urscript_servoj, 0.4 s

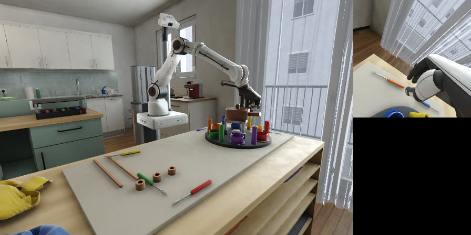R joints -22 30 92 26 64 -116, 568 342 88, 0 -2 -100, -9 100 -2, 22, tips 21 45 177, 34 89 178, 9 88 177, -14 57 89, -30 55 81. Torso joints 511. Base. Camera 1232 -634 315, -81 55 -20, 57 82 -3
servoj([-0.3777, 0.5269, 1.6058, 0.4544, 1.1226, -2.0206])
rq_move(214)
set_thumb([0.021, 0.045, 0.177])
set_index([0.034, 0.089, 0.178])
set_middle([0.009, 0.088, 0.177])
set_ring([-0.014, 0.057, 0.089])
set_little([-0.030, 0.055, 0.081])
set_torso([0.511])
set_base([0.000, 0.000, 0.0000])

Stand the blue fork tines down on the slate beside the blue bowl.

servoj([-0.3233, 0.7703, 1.1889, 0.3233, 1.3127, -1.9831])
rq_move(215)
set_thumb([0.021, 0.044, 0.177])
set_index([0.034, 0.088, 0.178])
set_middle([0.009, 0.087, 0.177])
set_ring([-0.014, 0.058, 0.093])
set_little([-0.030, 0.055, 0.084])
set_base([0.000, 0.000, 0.0001])
